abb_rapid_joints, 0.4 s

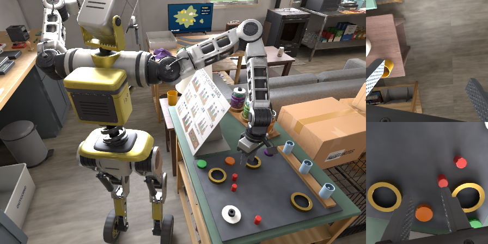R joints 143 59 79 115 79 48 -38, -81 -534 907, 0 0 -100, -70 71 0, 37. L joints 121 21 -104 79 -62 93 -125, 477 86 1155, 0 0 -100, 0 100 0, 110. Torso joints 443. Base. Camera -659 -343 1530, 78 8 -62, 11 -99 1
T_ROB_R: MoveAbsJ [143.0,59.2,78.8,115.1,79.5,47.7,-37.7], vmax, fine, tool0;
T_ROB_R: g_MoveTo 37.3;
T_ROB_L: MoveAbsJ [120.6,21.0,-104.3,78.5,-61.7,93.3,-125.2], vmax, fine, tool0;
T_ROB_L: g_MoveTo 110.0;
Set_torso [443.2];
Set_base [0.0,0.0,0.0];

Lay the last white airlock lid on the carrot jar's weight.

T_ROB_R: MoveAbsJ [145.1,80.7,63.8,105.3,90.0,60.5,-52.9], vmax, fine, tool0;
